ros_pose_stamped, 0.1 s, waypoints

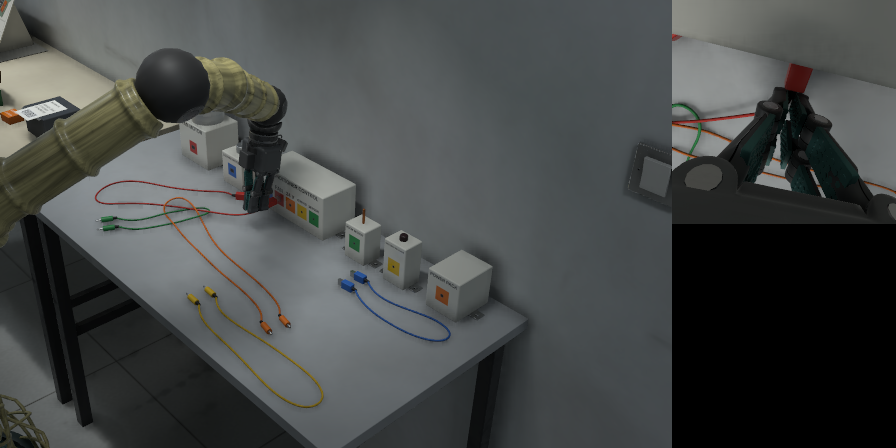R 778 -156 57, -16 -1 -99, 3 -100 1, 6. Base. Camera -80 -1534 1005, 53 67 -53, 79 -61 2
pose: {position: {x: 0.7781, y: -0.1558, z: 0.0568}, orientation: {x: 0.997, y: 0.015, z: -0.082, w: 0.006}}
gripper: {position: 0.0056}
base: {forward: 0.0000, left: 0.0000, turn_left: 0.000}

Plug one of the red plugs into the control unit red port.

pose: {position: {x: 0.7812, y: -0.1553, z: 0.0575}, orientation: {x: 0.997, y: 0.019, z: -0.057, w: 0.053}}
gripper: {position: 0.0066}
base: {forward: 0.0008, left: 0.0000, turn_left: 0.001}
